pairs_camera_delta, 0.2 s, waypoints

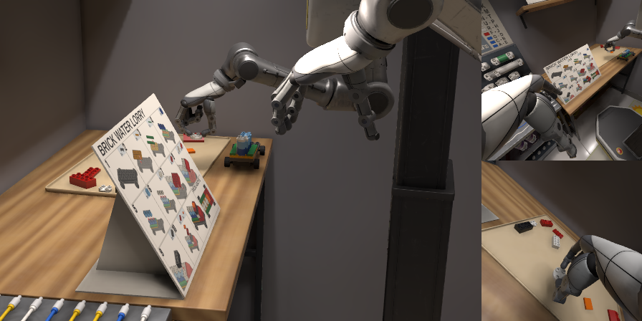R -118 -66 1806, -8 95 30, -100 -7 -4, 14, tips 16 29 122, 18 69 124, 7 49 68, -11 46 61. L 124 -52 957, 13 81 57, 90 14 -42, 104, tips 9 10 133, 25 -112 135, 6 -113 135, -11 -113 131. Base. Camera 578, 2 -95 -30

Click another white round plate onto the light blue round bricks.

R: position x=+52 y=-16 z=+29 rotation rx=-1.6 ry=+13.5 rz=+3.5 grip=-14 thumb thumb_x=+0 thumb_y=+7 thumb_z=-2 index index_x=+1 index_y=-7 index_z=-3 middle middle_x=+0 middle_y=+0 middle_z=+0 ring ring_x=+0 ring_y=+0 ring_z=+0 | L: position x=+0 y=+0 z=+0 index index_x=+0 index_y=+0 index_z=+0 | base forward=+0 left=+0 turn_left=+0.0
